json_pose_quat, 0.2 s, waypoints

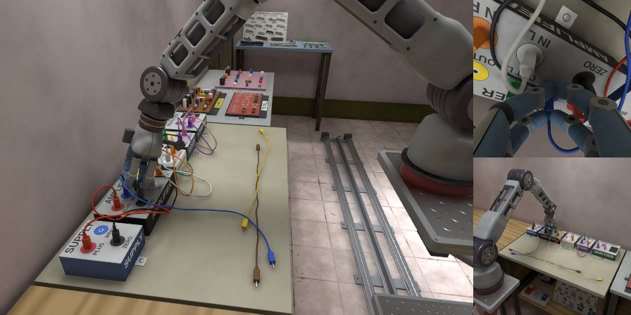R 969 65 85, 33 20 -92, -50 87 1, 0, tips 18 -3 146, 18 6 147, -18 4 146, -18 -12 146. Base. Camera 658 655 514, 9 -86 -49, -99 -11 2
{"arm": {"position": [0.969, 0.065, 0.085], "rotation": [0.188, -0.251, 0.948, 0.056], "gripper": 0.000, "thumb": [0.018, -0.003, 0.146], "index": [0.018, 0.006, 0.147], "middle": [-0.018, 0.004, 0.146], "ring": [-0.018, -0.012, 0.146]}, "base": [0.000, 0.000, 0.000]}

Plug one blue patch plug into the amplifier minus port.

{"arm": {"position": [0.970, 0.065, 0.086], "rotation": [0.187, -0.250, 0.948, 0.056], "gripper": 0.015, "thumb": [0.018, -0.018, 0.147], "index": [0.018, 0.017, 0.146], "middle": [-0.018, 0.019, 0.147], "ring": [-0.018, -0.018, 0.146]}}
